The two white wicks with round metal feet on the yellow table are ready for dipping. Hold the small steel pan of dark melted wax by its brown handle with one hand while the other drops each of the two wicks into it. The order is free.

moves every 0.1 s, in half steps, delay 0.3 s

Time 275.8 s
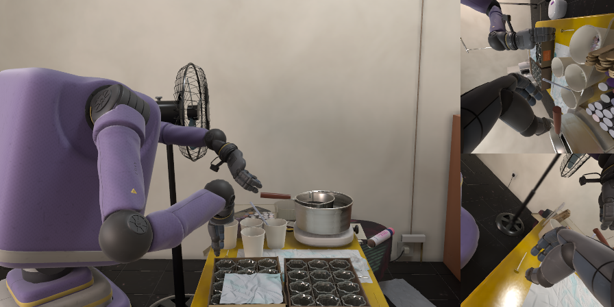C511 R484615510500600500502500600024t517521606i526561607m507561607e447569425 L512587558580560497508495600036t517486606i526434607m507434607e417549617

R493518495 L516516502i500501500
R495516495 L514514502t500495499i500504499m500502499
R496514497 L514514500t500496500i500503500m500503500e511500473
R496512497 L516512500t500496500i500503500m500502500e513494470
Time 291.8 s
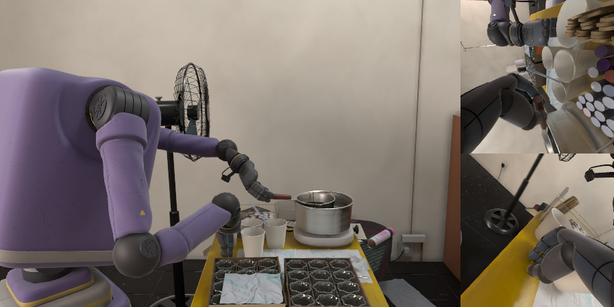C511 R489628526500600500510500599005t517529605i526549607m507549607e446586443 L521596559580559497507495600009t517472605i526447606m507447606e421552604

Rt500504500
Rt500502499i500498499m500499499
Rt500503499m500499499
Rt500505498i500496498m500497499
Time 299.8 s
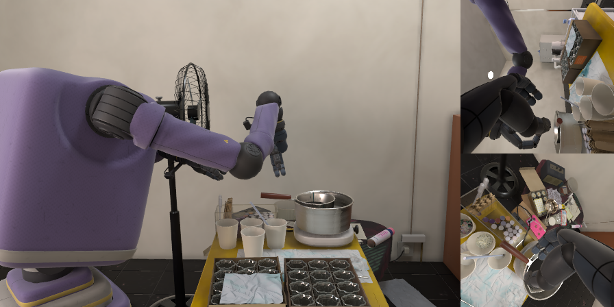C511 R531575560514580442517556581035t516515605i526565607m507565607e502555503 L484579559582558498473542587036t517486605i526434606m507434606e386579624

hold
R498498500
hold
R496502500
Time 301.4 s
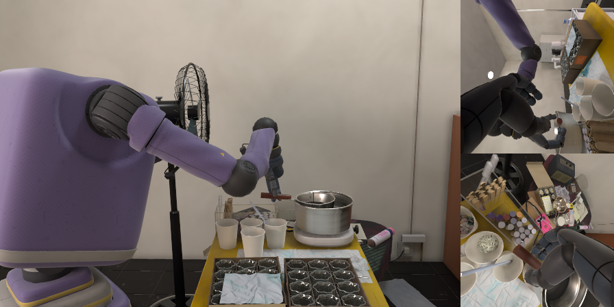C511 R527595557515580442515556581031t517517605i526563607m507563607e498564497 L484580559582558498473542587036t517486605i526434606m507434606e386579624

Ri500497500m500497500
Rt500504500i500497500
Ri500496500m500496500
Rt500504500i500496500m500496500
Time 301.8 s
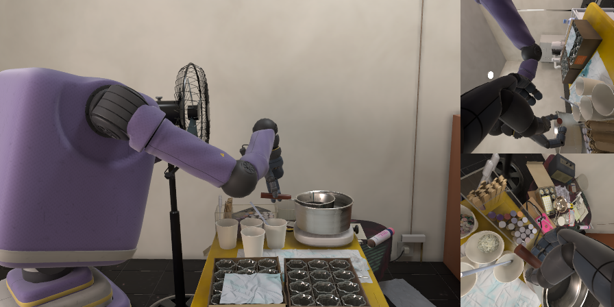C511 R527595557515580442515556581025t517520605i526560606m507560606e498564496 L484580559582558498473542587036t517486605i526434606m507434606e386579624

Rt500503500i500495500m500495500
Rt500503500i500496500m500496500
R498496500t499500500i500499500m500500499
Rt500504499i500498499m500500499
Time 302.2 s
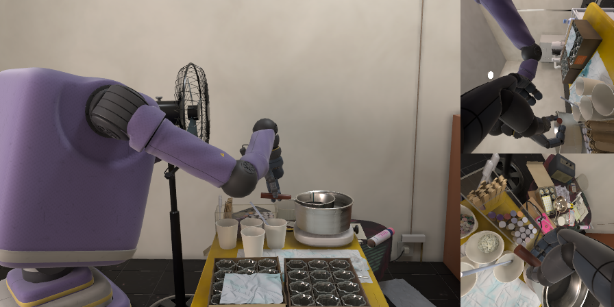C511 R527595557515580442515556581016t517524605i526556606m507556606e498564496 L484580559582558498473542587036t517486605i526434606m507434606e386579624

Rt501508498i500495498m500498499
Rt501509498i500494498
Rt501509498i500493498m500496499
hold
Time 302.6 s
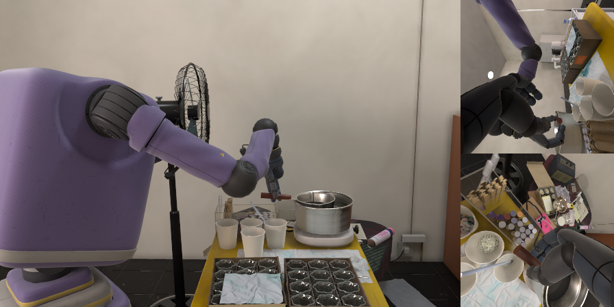C511 R527595557515580442515556581015t517525605i526555606m507555606e498564496 L484580559582558498473542587036t517486605i526434606m507434606e386579624

hold
hold
R502496486500486500500
R509496471500472500500
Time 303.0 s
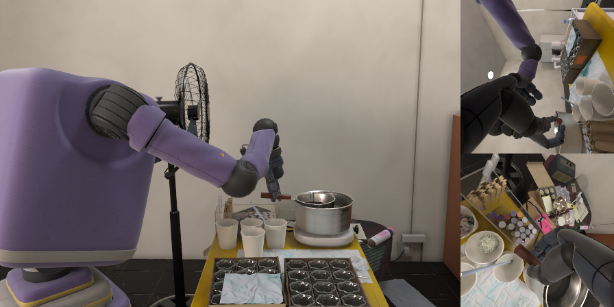C511 R528595557515580442515556581013t517526605i526555606m507555606e498564497 L484580559582558498473542587036t517486605i526434606m507434606e386579624

R514498462500468500500 L498496498
R514498462500466500500
R514496464500464500500
R516496464500464500500
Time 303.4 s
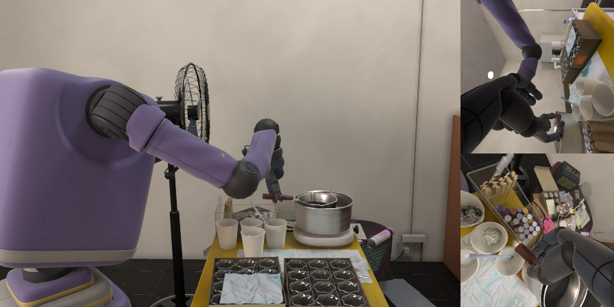C511 R529595554523580445504556583012t518527605i526554606m507554606e498564493 L484580559582558498473542587036t517486605i526434606m507434606e386579624

R516498466500464500500
R518498468500464500500
R520496469500466500500t499508498i500493498m500496499
R522496467500466500500
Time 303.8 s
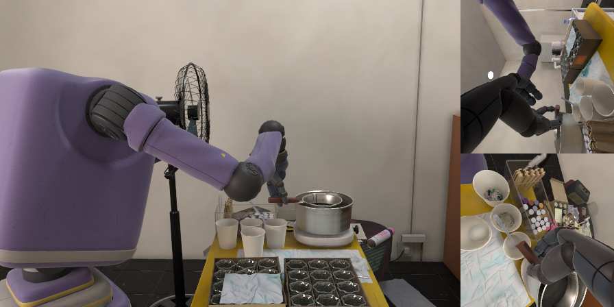C511 R533595545538580454479556580011t518527605i526554606m507554606e500562481 L484579559582558498473542587036t517486605i526434606m507434606e386579624

R522498469500464500500
R523498471500464500500
R523496471500464500500
R525496473500466500500
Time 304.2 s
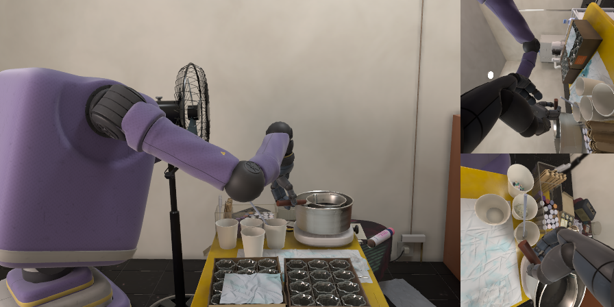C511 R538595539547580464461556573011t518527605i526554606m507554606e501560476 L484579559582558498473542587036t517486605i526434606m507434606e386579624

R527498475500466500500
R527496477502464500500
R529496476500464498500
R529498476500464498500
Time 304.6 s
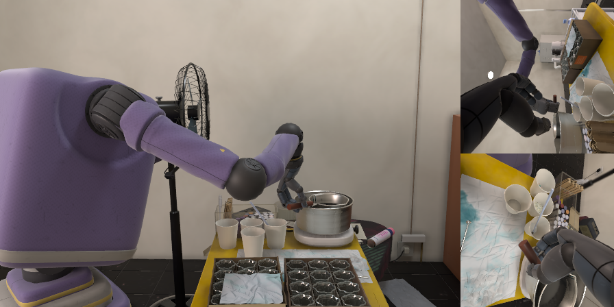C511 R544595534555580477443556560010t518528605i526553606m507553606e501558470 L484579559582558498473542587036t517486605i526434606m507434606e386579624

R530498478500464500500
R532496480500464500500
R534496482500464500500t498507498
R534496482500464500500
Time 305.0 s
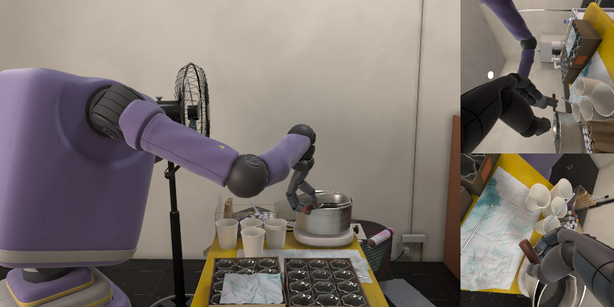C511 R551595529559580495428556541010t518528605i526553606m507553606e502554466 L484579559582558498473542587036t517486605i526434606m507434606e386579624

R532498484500464498500
R533496486500466498500
R529496490500472500500
R521496493500480500500
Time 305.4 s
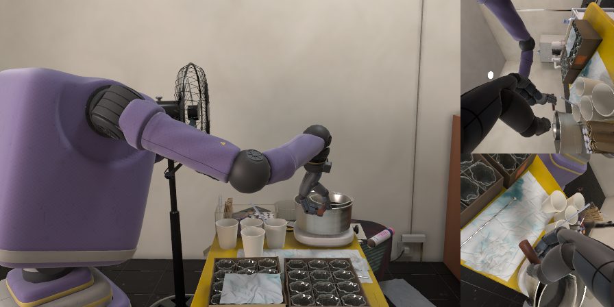C511 R558595525558581509420556523010t518527605i526553606m507553606e503552466 L484579559582558498473542587036t517486605i526434606m507434606e386579624

R510496497500488498500
hold
hold
hold
